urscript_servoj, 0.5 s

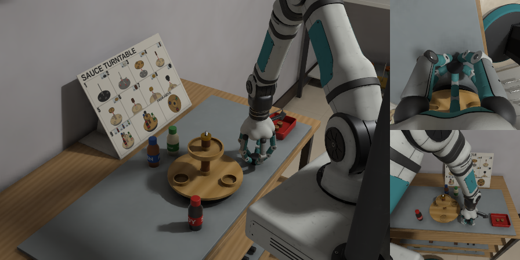R joints 28 43 112 0 24 -143, 479 -221 41, 0 0 -100, -43 90 0, 30, tips 0 -23 147, 22 -7 147, 13 19 147, -14 19 147, -22 -7 147. Torso joints 748. Base. Camera -256 758 931, 60 -58 -55, -70 -72 0
servoj([0.4853, 0.7560, 1.9607, -0.0030, 0.4251, -2.4961])
rq_move(207)
set_thumb([0.000, -0.023, 0.147])
set_index([0.022, -0.007, 0.147])
set_middle([0.013, 0.019, 0.147])
set_ring([-0.014, 0.019, 0.147])
set_little([-0.022, -0.007, 0.147])
set_torso([0.748])
set_base([0.000, 0.000, 0.0000])

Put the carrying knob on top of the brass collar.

servoj([0.4288, 0.5624, 2.0349, 0.0040, 0.5425, -2.6437])
rq_move(232)
set_thumb([0.000, -0.007, 0.138])
set_index([0.000, 0.000, 0.134])
set_middle([0.000, 0.000, 0.134])
set_ring([0.001, 0.000, 0.134])
set_little([-0.001, 0.001, 0.134])
